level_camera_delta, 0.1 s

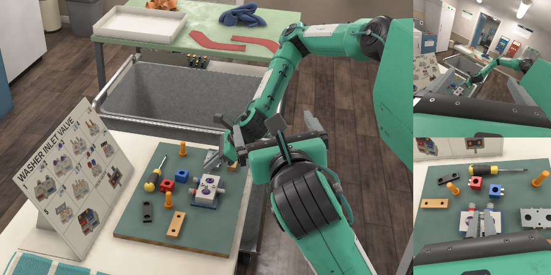R 39 910 1157, -63 78 2, 4 0 100, 9. L 127 433 663, -8 7 99, 97 -21 9, 110. Base. Camera 1028, 2 57 82, 100 -4 0

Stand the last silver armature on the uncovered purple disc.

R507524513500500500497 L500500500 B500500500
